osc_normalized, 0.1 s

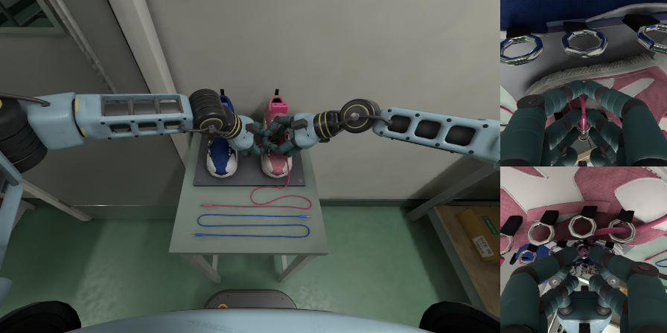R 523 -59 937, 25 74 -62, -93 1 -36, 12, tips 19 -14 131, 19 14 131, -19 14 131, -19 -14 131. L 536 -24 905, 31 -49 -81, 93 -1 36, 0, tips 19 6 130, 19 -6 130, -19 -9 131, -19 10 131. Base. Head 0 55. Camera 142 -1 1371, 56 0 -83, 0 -100 0

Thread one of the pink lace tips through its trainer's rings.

[0.000, 0.000, 0.000, 0.000, 0.000, 0.000, 0.90, 0.000, 0.031, 0.000, 0.000, -0.031, 0.000, 0.000, -0.036, -0.001, 0.000, 0.031, 0.000, 0.000, 0.000, 0.000, 0.000, 0.000, 0.000, 1.00, 0.000, 0.000, 0.000, 0.000, 0.000, 0.000, 0.000, 0.000, 0.000, 0.000, 0.000, 0.000, 0.000, 0.000, 0.000, 0.000, 0.000]
